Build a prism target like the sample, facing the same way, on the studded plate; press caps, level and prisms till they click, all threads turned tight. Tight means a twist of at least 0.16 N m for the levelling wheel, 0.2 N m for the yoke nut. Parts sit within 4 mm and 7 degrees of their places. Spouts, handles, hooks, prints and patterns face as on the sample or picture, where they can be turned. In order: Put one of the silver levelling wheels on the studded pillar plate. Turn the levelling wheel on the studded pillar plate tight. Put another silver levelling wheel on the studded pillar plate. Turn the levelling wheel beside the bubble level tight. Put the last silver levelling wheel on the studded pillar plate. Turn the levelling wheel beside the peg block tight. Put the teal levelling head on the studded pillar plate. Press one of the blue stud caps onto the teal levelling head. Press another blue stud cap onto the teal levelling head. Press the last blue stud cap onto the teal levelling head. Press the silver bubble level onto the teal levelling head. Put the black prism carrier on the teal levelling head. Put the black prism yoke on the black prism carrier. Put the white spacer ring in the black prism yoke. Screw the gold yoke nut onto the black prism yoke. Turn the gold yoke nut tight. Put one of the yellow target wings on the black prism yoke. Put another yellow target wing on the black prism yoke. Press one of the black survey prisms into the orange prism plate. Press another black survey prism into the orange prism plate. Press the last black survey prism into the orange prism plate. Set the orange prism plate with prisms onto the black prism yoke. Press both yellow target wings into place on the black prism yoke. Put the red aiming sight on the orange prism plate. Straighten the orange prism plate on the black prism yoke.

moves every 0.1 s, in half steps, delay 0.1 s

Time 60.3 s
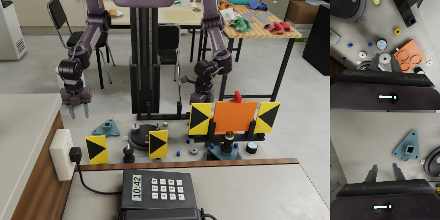C536 R419667464500600500599500516044e430594552 L539667468500600498560501580031e558595547

L397488507500476502500
L395492507502478500500
L395496507502478500500
L399502506500480502500
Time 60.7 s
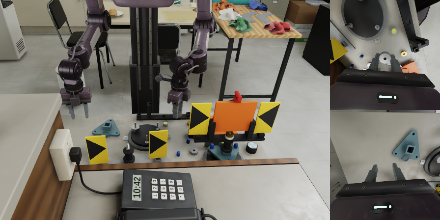C536 R418667465500600500599500516044e430594552 L515665469500600500544500590031e549597547

L413518507500484502500e506504457
L434530506500486500500e511504452
L466534502
L490530502
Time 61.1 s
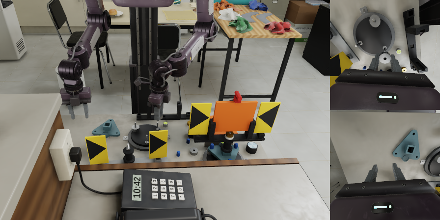C536 R418667464500600500599500516044e430594552 L498670470501600500533499594031e550598538

L500516502
L502504501498500500500
hold
L500498502
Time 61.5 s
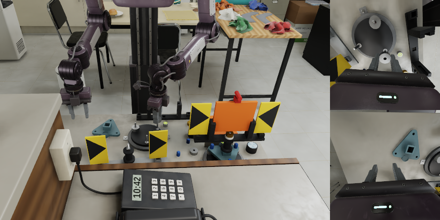C536 R418667464500600500599500516044e430594552 L498673470500600500533500594031e552598536

L500500502
L500508502
L500516502
L500516502
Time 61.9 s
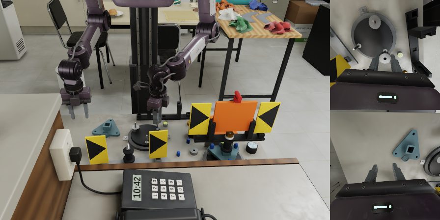C536 R418667464500600500599500516044e430594552 L498674470500600500533500594031e552598535

L500512502
hold
hold
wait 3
L502500501
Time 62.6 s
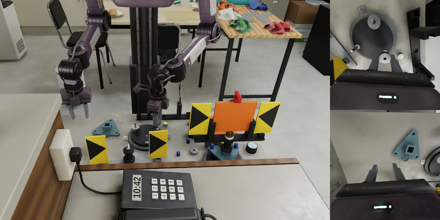C536 R418667464500600500599500516044e430594552 L498677470500600500533500594031e553598534

hold
hold
hold
L500512502
L500524502
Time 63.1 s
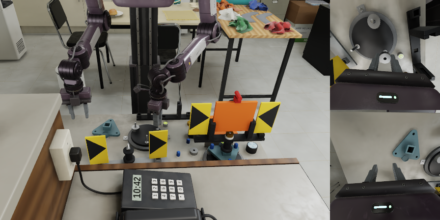C536 R418667464500600500599500516044e430594552 L498677470500600500533500594031e553598534

L500526502
L500524500500500502500
L500518500
L500512502
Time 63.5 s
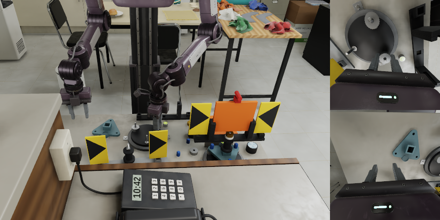C536 R418667464500600500599500516044e430594552 L498682470500600500533500594031e554598531

hold
hold
hold
L500506502500524500500
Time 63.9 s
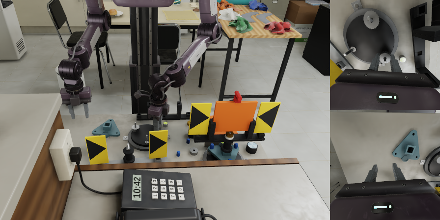C536 R419667465500600500599500516044e430594552 L498683470500600500533500594030e553598531

L499506502500552500500
L499506502500578500500e524492453
L499506502498598500500
L499506502500606500500
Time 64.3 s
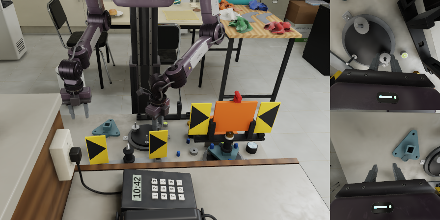C536 R419667465500600500599500516044e430594552 L498683470500600500564500577030e556597526

L499506502500606500500
L500506502500608500500e521476435
L500506502500608500500
L500506502500606500500
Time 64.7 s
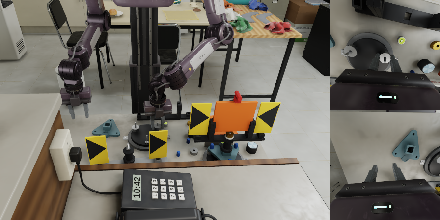C536 R419667465500600500599500516044e430594552 L498683470500600500600500506030e561593513

L500506502500608500500
L500506502500608500500
L500506502500608500500e505472445
L500506502500606500500
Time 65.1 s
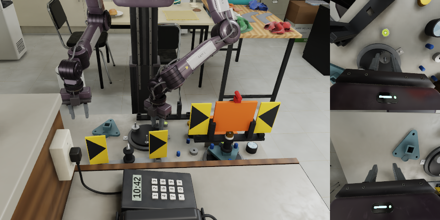C536 R419667465500600500599500516044e430594552 L498684470500600500572500431030e563587501

L500506502500606500500
L500506502500608500500
L502506501500608500500
L502506500500606500500e489468453
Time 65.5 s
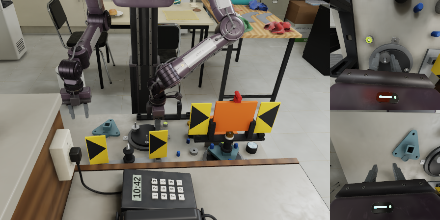C536 R418667465500600500599500516044e430594552 L498684470500600500499500400030e564581491

L502506500500606500500
L502506500500608500500
L502506500500608500500
L500506500500606500500
